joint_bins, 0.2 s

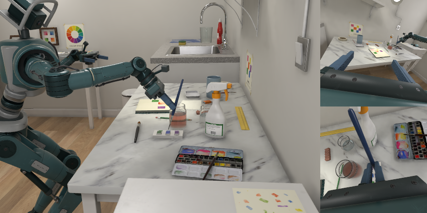R joints 68 85 -66 101 -120 64 48, 508 -539 131, 57 -30 -77, -45 -89 1, 9. L joints -1 46 28 108 -60 69 -54, 438 326 206, 55 -83 -7, -84 -55 1, 110. Torso joints 261. Base. Camera -7 -1590 507, 38 87 -31, 91 -41 -3

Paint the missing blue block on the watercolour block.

125 129 127 129 127 125 130 0 128 128 128 128 128 128 128 255 128 128 128 128
